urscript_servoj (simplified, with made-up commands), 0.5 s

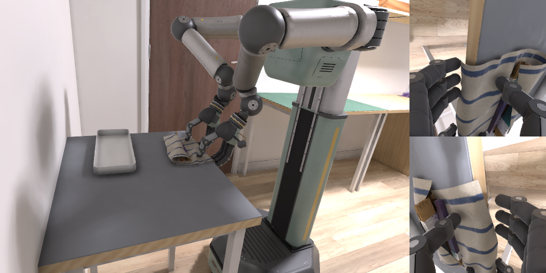R joints 88 14 -130 128 -66 -60 25, 412 -86 0, 56 9 -83, -83 6 -55, 46, tips 0 -32 145, 23 31 146, 0 31 147, -23 31 146. L joints 87 9 -128 125 -71 -57 31, 415 59 1, 56 -9 -82, 83 5 56, 46, tips 0 33 145, 23 -31 147, 0 -31 147, -23 -31 147. Torso joints 711. Base. Camera 759 764 380, -39 -85 -36, -92 38 9
right: servoj([1.5336, 0.2529, -2.2707, 2.2407, -1.1567, -1.0411, 0.4407])
right: rq_move(163)
right: set_thumb([0.000, -0.032, 0.145])
right: set_index([0.023, 0.031, 0.146])
right: set_middle([0.000, 0.031, 0.147])
right: set_ring([-0.023, 0.031, 0.146])
left: servoj([1.5248, 0.1555, -2.2382, 2.1891, -1.2362, -0.9955, 0.5354])
left: rq_move(162)
left: set_thumb([0.000, 0.033, 0.145])
left: set_index([0.023, -0.031, 0.147])
left: set_middle([0.000, -0.031, 0.147])
left: set_ring([-0.023, -0.031, 0.147])
set_torso([0.711])
set_base([0.000, 0.000, 0.0000])

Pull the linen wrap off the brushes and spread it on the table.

right: servoj([1.5287, 0.2564, -2.2594, 2.2567, -1.1913, -1.0452, 0.4687])
right: rq_move(200)
right: set_thumb([0.000, -0.023, 0.145])
right: set_index([0.023, 0.022, 0.146])
right: set_middle([0.000, 0.022, 0.147])
right: set_ring([-0.023, 0.022, 0.146])
left: servoj([1.5284, 0.1461, -2.2331, 2.2080, -1.2766, -0.9936, 0.5830])
left: rq_move(200)
left: set_thumb([0.000, 0.023, 0.145])
left: set_index([0.023, -0.020, 0.147])
left: set_middle([0.000, -0.021, 0.147])
left: set_ring([-0.023, -0.021, 0.147])
set_base([0.000, 0.000, -0.0003])
